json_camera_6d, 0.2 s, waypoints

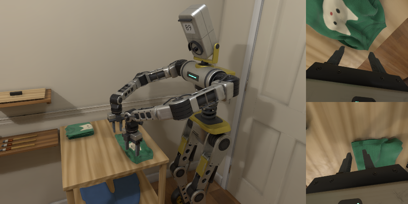R -228 179 1315, -2 93 35, 89 -14 43, 32. L -113 262 1103, -2 93 36, 73 26 -63, 72. Base. Camera 1488, 2 -93 -36
{"right": {"position": [-0.228, 0.179, 1.315], "rotation": [-0.449, -0.327, 0.831, 0.893, -0.140, 0.428], "gripper": 0.032}, "left": {"position": [-0.113, 0.262, 1.103], "rotation": [0.683, -0.252, 0.686, 0.730, 0.265, -0.630], "gripper": 0.072}, "base": [0.000, 0.000, 0.000]}

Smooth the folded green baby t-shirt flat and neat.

{"right": {"position": [-0.230, 0.187, 1.320], "rotation": [-0.413, -0.338, 0.846, 0.910, -0.133, 0.392], "gripper": 0.032}, "left": {"position": [-0.114, 0.268, 1.107], "rotation": [0.698, -0.247, 0.673, 0.716, 0.269, -0.644], "gripper": 0.072}, "base": [0.000, 0.000, 0.000]}
